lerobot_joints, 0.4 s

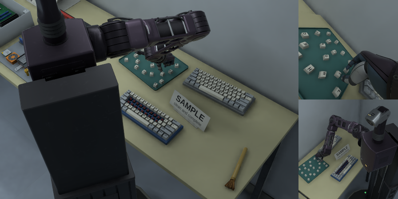R joints 43 73 -98 103 12 -60 127, 351 -413 54, 0 0 -100, 61 -79 0, 10, tips 13 23 104, 13 56 105, 5 36 63, -8 34 56, -18 33 50. Torso joints 809. Base. Camera -781 -10 1260, 62 -18 -76, -31 -95 -2
{"j1.pos": 43.0, "j2.pos": 72.9, "j3.pos": -98.1, "j4.pos": 103.4, "j5.pos": 12.1, "j6.pos": -59.8, "j7.pos": 126.9, "grip.pos": 13, "thumb_x.pos": 12.7, "thumb_y.pos": 22.9, "thumb_z.pos": 104.4, "index_x.pos": 12.7, "index_y.pos": 55.7, "index_z.pos": 105.4, "middle_x.pos": 5.1, "middle_y.pos": 36.3, "middle_z.pos": 62.7, "ring_x.pos": -8.3, "ring_y.pos": 34.0, "ring_z.pos": 56.0, "little_x.pos": -18.1, "little_y.pos": 32.7, "little_z.pos": 50.5, "t1.pos": 809.1, "forward.pos": 0.0, "left.pos": 0.0, "turn_left.pos": 0.0}

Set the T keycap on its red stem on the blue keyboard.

{"j1.pos": 40.4, "j2.pos": 68.6, "j3.pos": -98.0, "j4.pos": 97.3, "j5.pos": 10.6, "j6.pos": -57.9, "j7.pos": 129.3, "grip.pos": 13, "thumb_x.pos": 12.1, "thumb_y.pos": 22.7, "thumb_z.pos": 104.7, "index_x.pos": 12.4, "index_y.pos": 55.7, "index_z.pos": 105.6, "middle_x.pos": 5.1, "middle_y.pos": 36.2, "middle_z.pos": 62.7, "ring_x.pos": -8.3, "ring_y.pos": 34.0, "ring_z.pos": 56.1, "little_x.pos": -17.9, "little_y.pos": 33.4, "little_z.pos": 49.8, "t1.pos": 809.1, "forward.pos": 0.0, "left.pos": 0.0, "turn_left.pos": 0.0}
